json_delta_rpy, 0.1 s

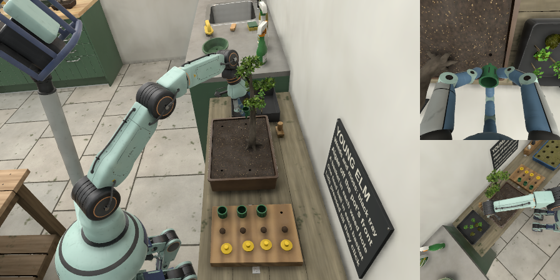R 646 137 166, 20 -18 -96, 87 49 9, 31, tips 0 -25 146, 19 11 146, -21 12 146. Base. Camera 118 -694 911, 28 68 -68, 87 -47 -12

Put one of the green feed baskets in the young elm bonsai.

{"arm": {"position": {"x": -0.3, "y": 0.5, "z": -4.5}, "grip": 0.11}}
